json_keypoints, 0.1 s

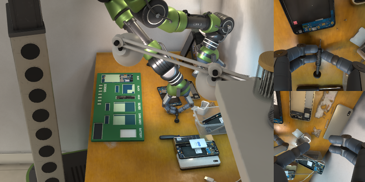R 555 -139 107, 14 -7 -99, 97 22 12, 36, tips 0 -27 130, 12 26 130, -12 26 131. L 406 -184 5, -2 -6 -100, 93 -36 1, 6, tips 0 12 129, 12 -11 130, -12 -12 131. Base. Camera -116 -1398 1054, 23 78 -58, 96 -28 0
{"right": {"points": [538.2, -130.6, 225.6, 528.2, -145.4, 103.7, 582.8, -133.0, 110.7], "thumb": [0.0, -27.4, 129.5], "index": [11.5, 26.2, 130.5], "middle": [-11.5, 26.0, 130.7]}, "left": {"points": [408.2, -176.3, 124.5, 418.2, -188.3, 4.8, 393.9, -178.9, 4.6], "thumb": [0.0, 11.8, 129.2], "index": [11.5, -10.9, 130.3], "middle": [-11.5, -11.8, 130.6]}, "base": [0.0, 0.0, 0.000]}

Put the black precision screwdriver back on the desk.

{"right": {"points": [537.9, -129.7, 225.5, 527.7, -144.6, 103.6, 582.4, -132.1, 110.6], "index": [11.5, 26.2, 130.4], "middle": [-11.5, 26.1, 130.7]}, "left": {"points": [407.6, -175.8, 121.3, 414.7, -186.6, 1.6, 396.1, -179.3, 1.5], "thumb": [0.0, 6.3, 125.9], "index": [11.5, -7.3, 128.4], "middle": [-11.5, -8.1, 128.8]}, "base": [-0.1, 0.0, 0.000]}
